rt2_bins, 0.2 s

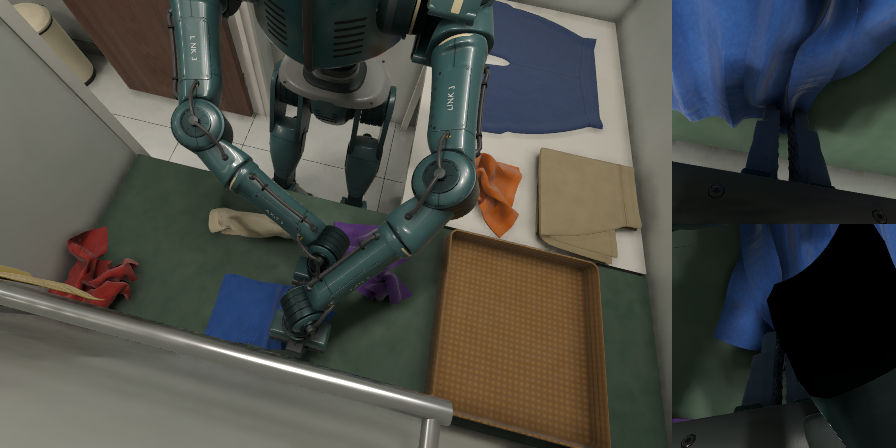R 517 113 796, 35 -4 -94, -2 -100 3, 5. L 626 107 796, 31 1 -95, 0 100 1, 9. Base. Camera 603 151 1530, -35 -5 -93, -26 96 5

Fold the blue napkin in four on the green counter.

0 127 128 131 128 128 128 202 127 129 131 128 128 126 184 128 128 128
